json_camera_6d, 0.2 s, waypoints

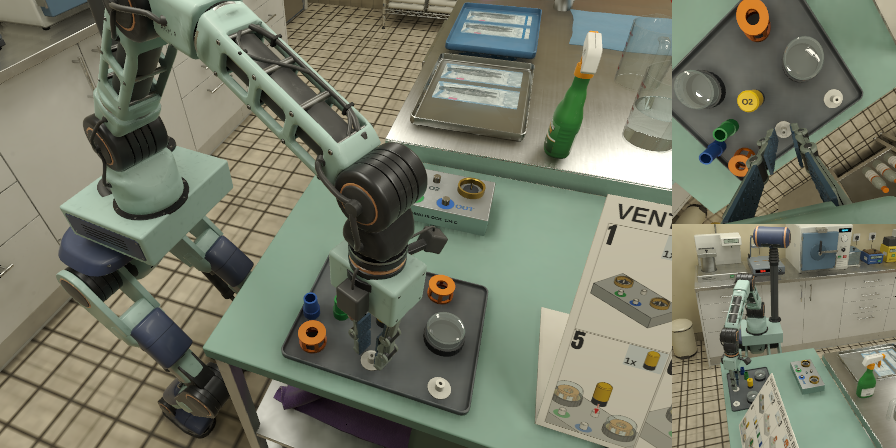R 50 169 620, 3 73 69, 72 46 -52, 24. Base. Camera 1452, -3 -72 -69
{"arm": {"position": [0.050, 0.169, 0.620], "rotation": [0.691, -0.509, 0.513, 0.722, 0.460, -0.517], "gripper": 0.024}, "base": [0.000, 0.000, 0.000]}

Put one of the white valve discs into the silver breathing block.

{"arm": {"position": [0.050, 0.173, 0.625], "rotation": [0.699, -0.509, 0.503, 0.715, 0.463, -0.524], "gripper": 0.024}, "base": [0.000, -0.001, 0.000]}
